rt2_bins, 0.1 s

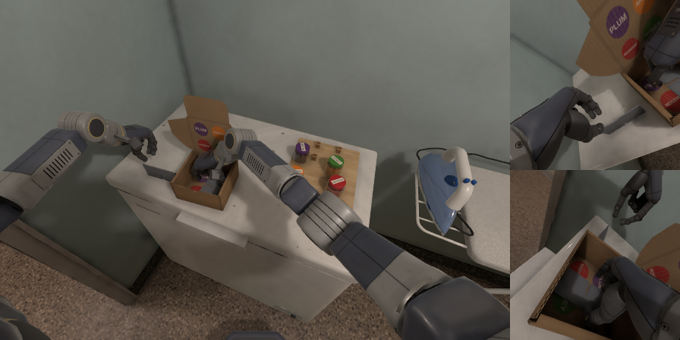R 596 153 32, 0 1 -100, 36 93 1, 42, tips 13 8 119, 15 87 120, 6 44 74, -10 41 66, -22 39 60. L 635 342 119, 5 7 -100, -94 33 -3, 15, tips 15 -32 125, 23 -62 126, 6 -62 126, -10 -40 66, -21 -39 59. Base. Head 0 49. Camera 112 2 659, 65 0 -76, 0 -100 0

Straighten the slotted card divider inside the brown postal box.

0 128 127 127 128 128 126 141 129 128 128 128 128 128 128 128 128 128 128 128 128 128 128 128 128 128 128 128 128 216 128 128 128 128 128 128 128 128 128 128 128 128 128 128 128 128 128 128 128 128
